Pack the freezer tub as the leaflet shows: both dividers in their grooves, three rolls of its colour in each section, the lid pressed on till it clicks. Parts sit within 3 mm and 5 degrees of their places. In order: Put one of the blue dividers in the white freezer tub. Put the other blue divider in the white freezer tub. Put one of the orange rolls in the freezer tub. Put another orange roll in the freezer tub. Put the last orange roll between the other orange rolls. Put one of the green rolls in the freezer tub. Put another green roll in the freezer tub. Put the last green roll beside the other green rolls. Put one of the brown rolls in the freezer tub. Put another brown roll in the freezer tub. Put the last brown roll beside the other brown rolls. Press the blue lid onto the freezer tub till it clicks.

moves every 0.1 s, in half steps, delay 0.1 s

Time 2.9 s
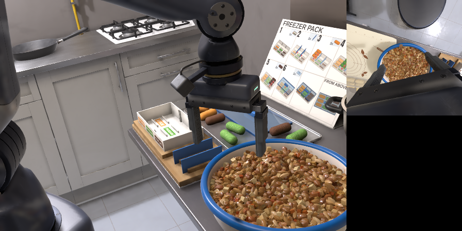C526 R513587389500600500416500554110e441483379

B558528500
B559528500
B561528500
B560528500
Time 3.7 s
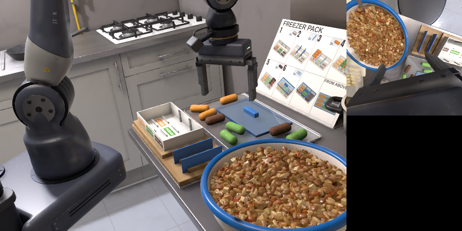C526 R520587445500600500416500554110e448483435

B538518500
B530514500
B522510500
B513506500
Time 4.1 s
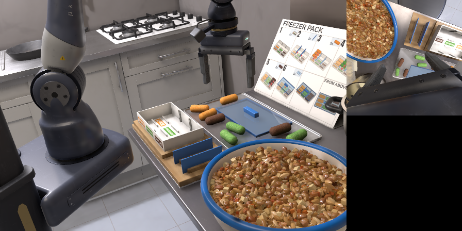C526 R523587462500600500416500554110e451483453

hold
hold
hold
hold
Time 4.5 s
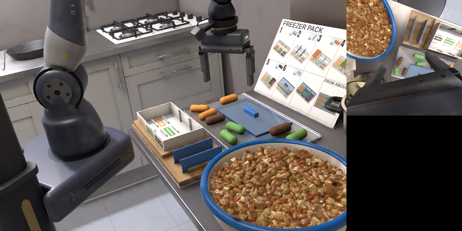C526 R523587464500600500416500554110e451483457

hold
R484518504500508500460
R467542508500518500460
R447570513500530500460
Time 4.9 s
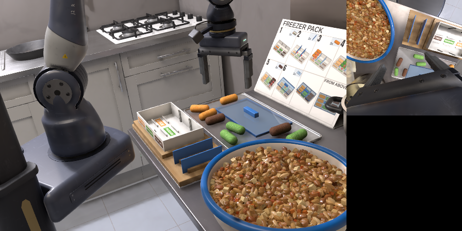C526 R521590465500600500418500558104e451483457

R433588516500538500460
R426598519500542500460
R424600520500544500460
R425598517500544500460
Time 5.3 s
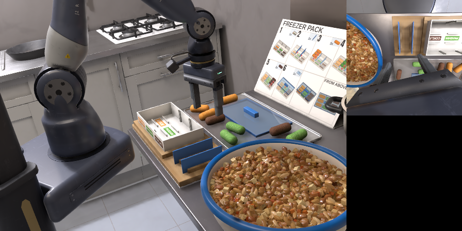C526 R506610469500600500438500579068e454484459

R433588516502538499460
R455568510502526499500
R476548505500514500500
R492524501
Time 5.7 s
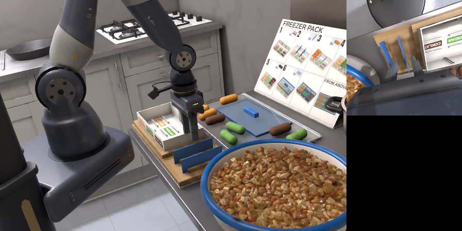C526 R495627472500600500459500591032e463489464

R498506501
hold
hold
hold
R504514499
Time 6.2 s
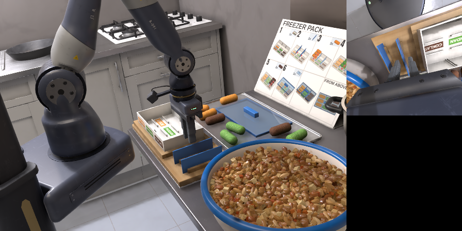C526 R494629472500600500460500592024e466491465

R508526499500498500500
R508528499
R504526499
R502522499
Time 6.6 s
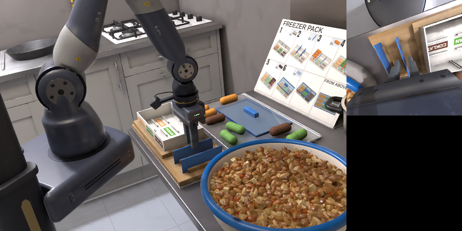C526 R495635472500600500459500591024e473495467

R502518499
R500510500
hold
hold
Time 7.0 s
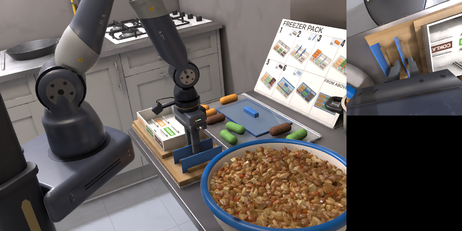C526 R496638472500600500459500591024e475497467

R499500498500500500476
hold
hold
hold
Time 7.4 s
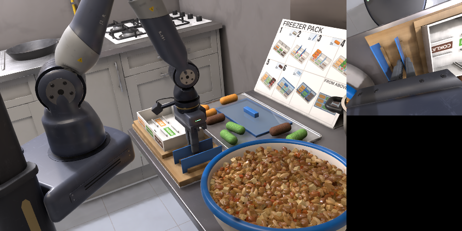C526 R496638472500600500459500591007e475497467

hold
hold
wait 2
R500474500
R498448501
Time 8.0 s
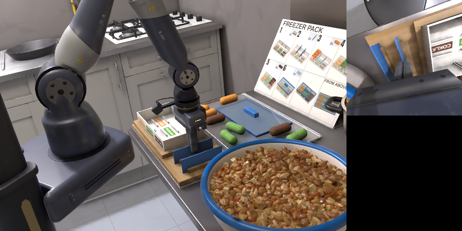C526 R496637472500600500459500591002e475497467

R496426506
R492422518
R473446555
R454480594
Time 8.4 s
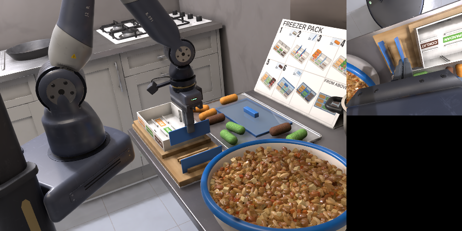C526 R493621478500600500459501591002e457487466

R445496616
R445500621
R444500619
R443502617
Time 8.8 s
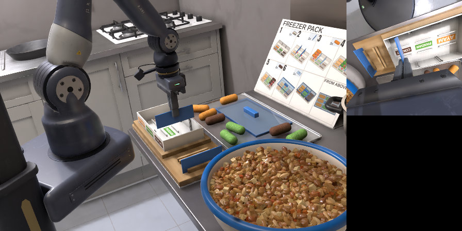C526 R483620500501600499459501591002e452487475

R449502604
R458504588503498501500
R473512559
R486520531
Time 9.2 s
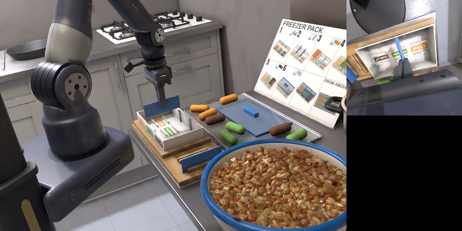C526 R473621521501600499459501591002e447489487

R495516510
hold
hold
hold
hold
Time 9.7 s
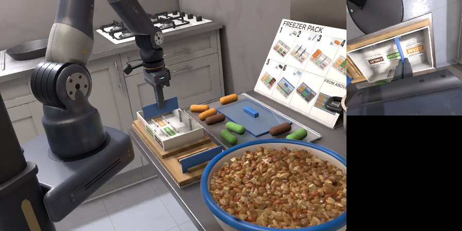C526 R472624524500600500459500591002e448491491

R501502502
R503506503500502500500
R503508503
R503508501
R502510499
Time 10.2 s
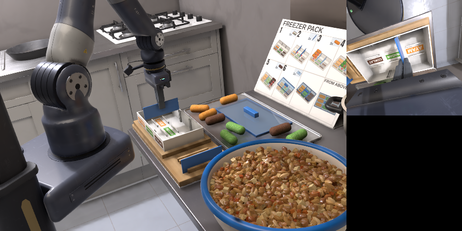C526 R472625525500600500459500591002e449492492

R501510497
R499508498
R499504498
hold
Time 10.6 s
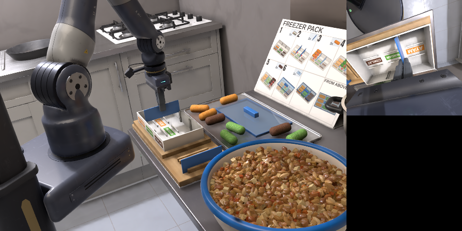C526 R472627525500600500459500591002e450493494

hold
hold
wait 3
R499512498
R499524498
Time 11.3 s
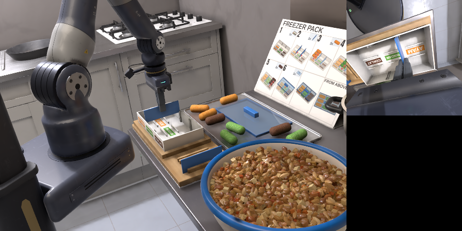C526 R473628525500600500459500591002e450493494

R502530499
R502530499
R499528498
R499520498500500500514
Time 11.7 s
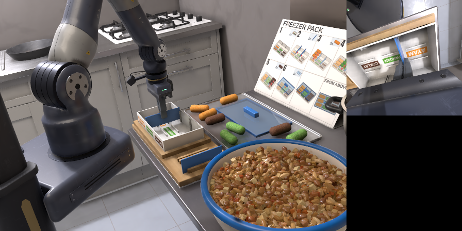C526 R473634525500600500459500591002e454497498

R499512498
hold
hold
hold
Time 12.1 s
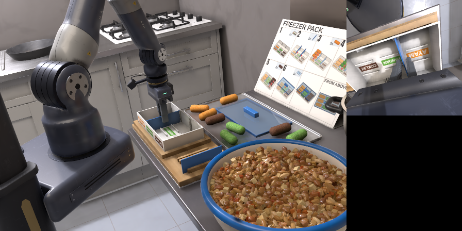C526 R473637524500600500459500591016e455499500

hold
hold
R499476498
R502452493500500500508
R515448467
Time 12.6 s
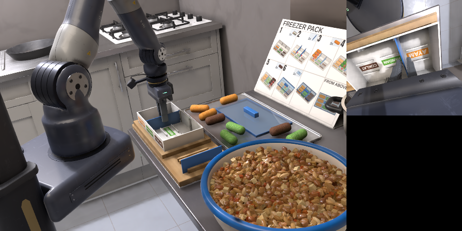C526 R473635524500600500459500591016e454498499

R531460433
R543476403
R551490385500500500500
R554498377
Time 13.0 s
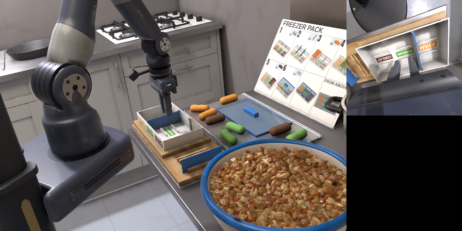C526 R478626511500600500459500591024e454491486

R556500376
R556500376
R556500376
R554498382
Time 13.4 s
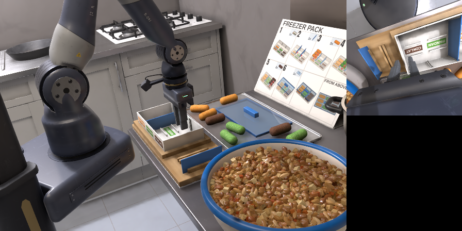C526 R490626484500600501459499591024e461489471

R549500392
R533512424
R519520454
R509516479
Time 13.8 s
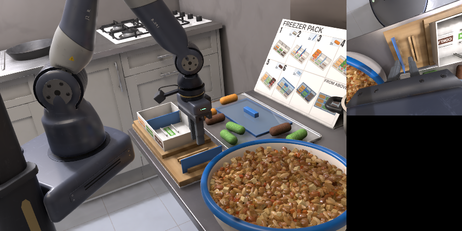C526 R500626462500600501459499591024e466490458

hold
hold
hold
hold
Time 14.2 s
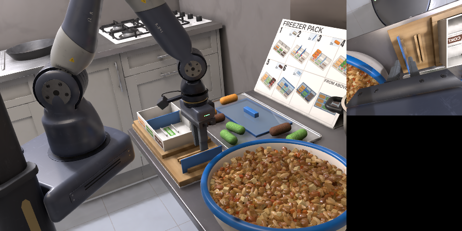C526 R501629459500600500459500591024e469492457

R500512500
R500526500
R500532500
R500532500
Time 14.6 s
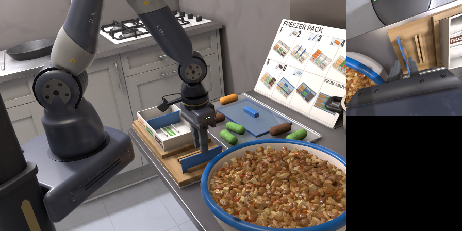C526 R501631459500600500459500591024e472493457

R500528500
R500522500
R500510500
hold
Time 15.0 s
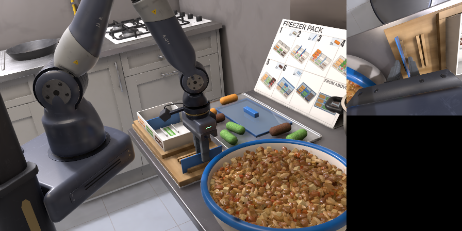C526 R501638459500600500459500591024e478498458

hold
R500500500500498500476
hold
hold
hold
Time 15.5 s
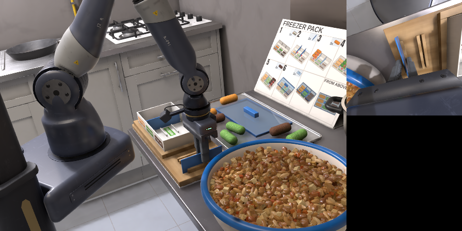C526 R502638459500600500458500591013e478498458

hold
hold
hold
hold
R499478498
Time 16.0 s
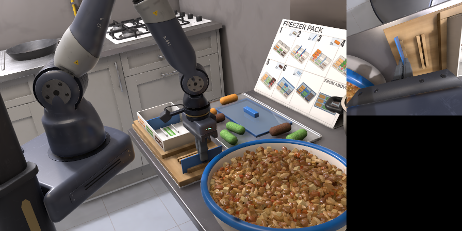C526 R501638459500600500459500591002e478498458

R500454500
R498432501
R495424508500500500500
R479444542
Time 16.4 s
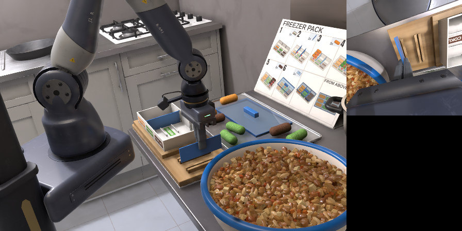C526 R501627459500600500459500591002e469492457

R464472580
R452490601
R449496609
R449500609
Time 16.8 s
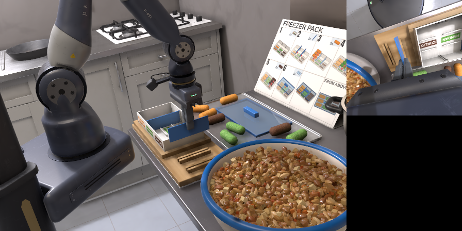C526 R493621477500600499459501591002e458487464

R449502609
R455502598
R462502582
R473510555
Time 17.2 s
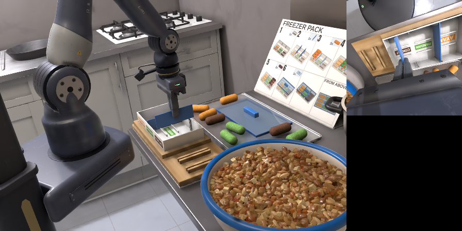C526 R484621500501600499459501591002e453487476

R486518526
R495514510
hold
hold
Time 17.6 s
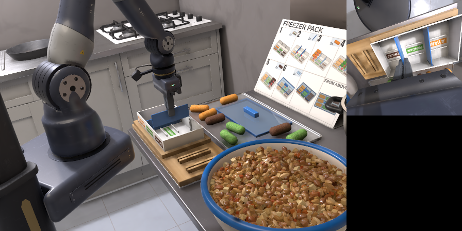C526 R481624505500600500459500591002e453489481

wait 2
R500502500
R503506501
R503508501500502500500
R502510499
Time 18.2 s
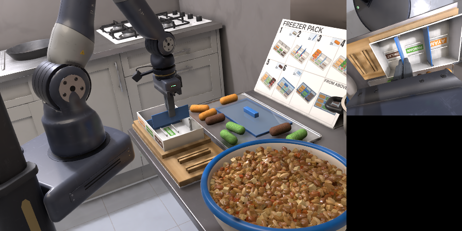C526 R481625506500600500459500591002e454489482

R500510500
R500510500
R500508500
hold
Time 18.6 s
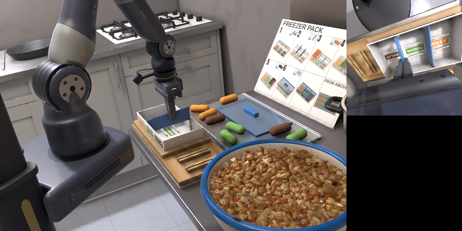C526 R481627506500600500459500591002e456490484

R499502498
hold
hold
R500512500
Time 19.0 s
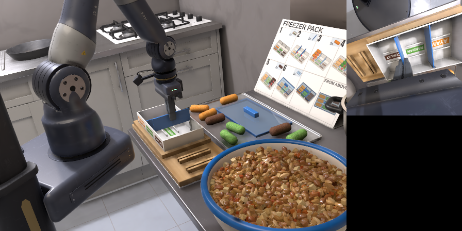C526 R481627506500600500459500591002e456491484

R500524500
R500530500
R499530498
R499526498
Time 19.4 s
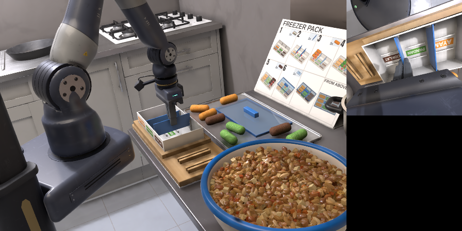C526 R481633506500600500459500591002e460494487

R500522500500500500514
R500512500
hold
hold
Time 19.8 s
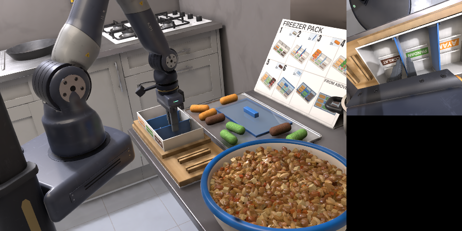C526 R481637506500600500459500591016e463497490

R499500498
hold
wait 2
R499476498
R504452505500498500525
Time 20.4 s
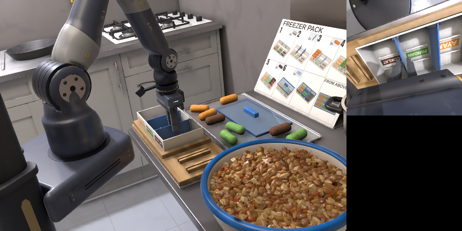C526 R481637506500600500459500591016e463497490

R524452530500496500500
R546464560500492500500
R566482586500486500500
R579498603500484500500
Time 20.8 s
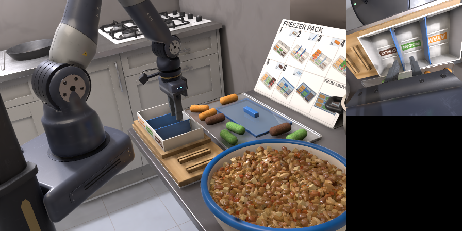C526 R486627512500600500456500590036e458493487

R583506608500484500500
R579508603502484499500
R562520579502488499500
R542532555502492499500
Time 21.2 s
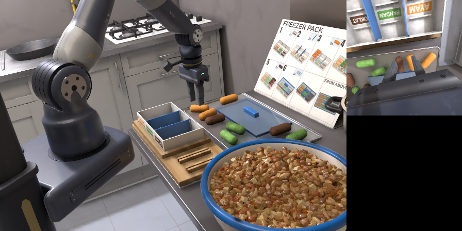C526 R506629537500600500445500583041e468507500

R524540530
R509540512
R503524501
R500506500
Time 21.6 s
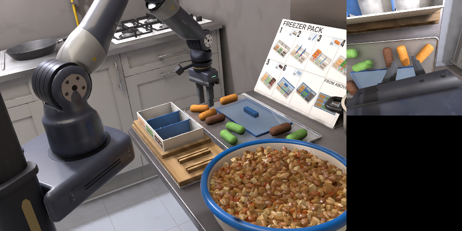C526 R511636543500600500443500582041e472513504

hold
hold
hold
R500514496
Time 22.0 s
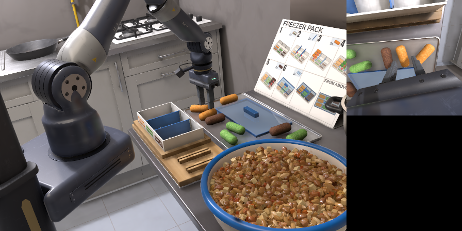C526 R511637544500600500443500582041e472514505

R500530496
R500534496
R499528496
R499516496
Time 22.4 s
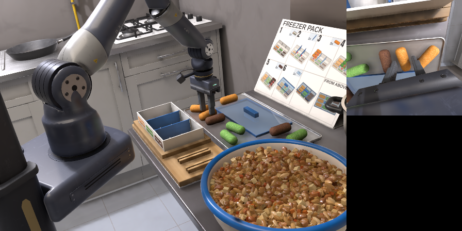C526 R511643543500600500443500582041e474517506

hold
hold
R499498498500500500479
hold
hold
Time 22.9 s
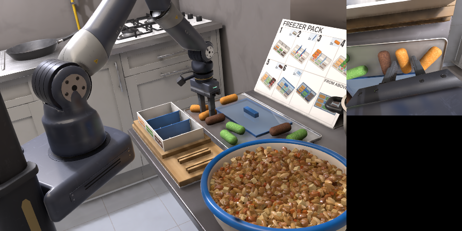C526 R511645543500600500443500582037e475518507

hold
hold
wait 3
R499474498
R499448498
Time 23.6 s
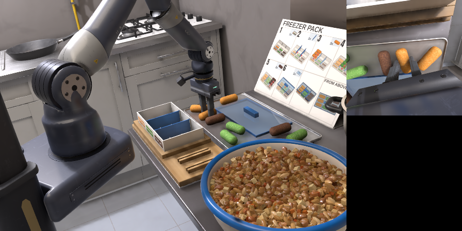C526 R511645543500600500443500582029e475518507

R497426499500498500500
R493416498500494500500
R479424495500476496500
R465444492502458493500
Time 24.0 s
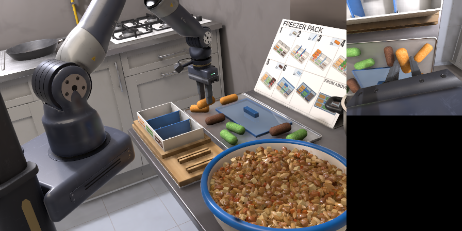C526 R510630543500600500441500581029e470509502

R454468492503446490500
R447490490502440489500
R447498490500440487500
R445498489500438487500
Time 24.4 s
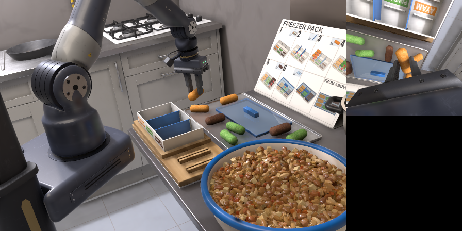C526 R499623541508600504412505548029e458499498

R445498489498438488500
R446498488497438486500
R447498490496440484500
R447498490494440485500
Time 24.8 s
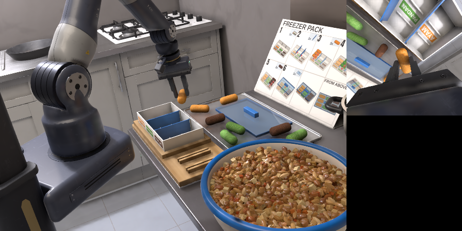C526 R489623539515599507401515508029e452495496

R454498492493446488500
R460500491493454488500
R472510493497470491500
R483518496499484496500
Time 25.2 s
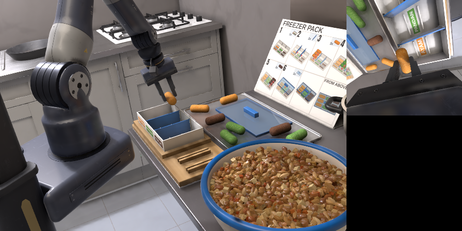C526 R479623538522597510409524467029e445492496

R495514498
hold
hold
hold
